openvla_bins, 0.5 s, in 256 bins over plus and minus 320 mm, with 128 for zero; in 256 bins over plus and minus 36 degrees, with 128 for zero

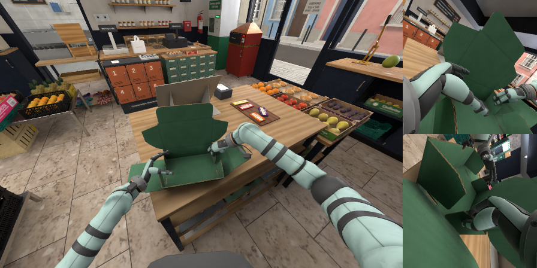R 63 95 647, -12 48 87, -99 4 -16, 0, tips 15 34 105, 21 44 105, 4 45 105. L -130 115 547, 94 -15 31, 31 73 -61, 81, tips 12 9 103, 18 -89 104, -6 -93 104. Base. Camera 1417, 0 -74 -67

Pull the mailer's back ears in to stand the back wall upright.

128 128 128 128 128 128 0 128 128 128 128 128 128 128 128 128 130 138 126 147 129 137 255 128 128 128 128 128 128 130 129 128 128 128 128
